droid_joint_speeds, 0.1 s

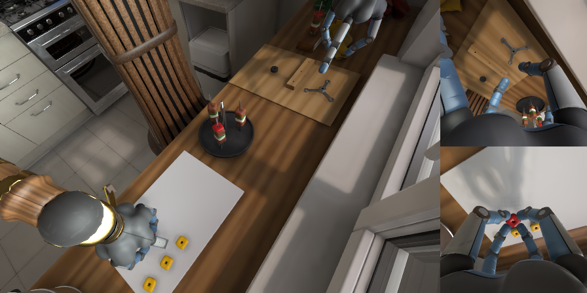R joints 59 69 -112 76 72 -65 -8, 684 -451 58, 0 0 -100, 84 55 0, 26, tips 0 -23 178, 22 0 178, 0 23 178, -24 0 178. L joints 57 83 -111 95 80 -69 -127, 675 366 199, 0 0 -100, 98 20 0, 36, tips 0 28 179, 146 0 157, 0 -28 179, -146 0 157. Torso joints 528. Camera 904 -294 637, -44 26 -86, 66 74 -11

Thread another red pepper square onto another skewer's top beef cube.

[0.00, 0.08, 0.01, 0.54, -0.12, -0.15, 0.68, 0.94, 0.000, 0.000, 0.000, 0.000, 0.000, 0.000, 0.000, 0.000, 0.000, 0.000, 0.000, 0.000, -0.01, -0.01, -0.01, -0.01, -0.01, 0.01, 0.00, 0.82, 0.000, 0.000, 0.000, 0.000, 0.000, 0.000, 0.000, 0.000, 0.000, 0.000, 0.000, 0.000, 0.009]
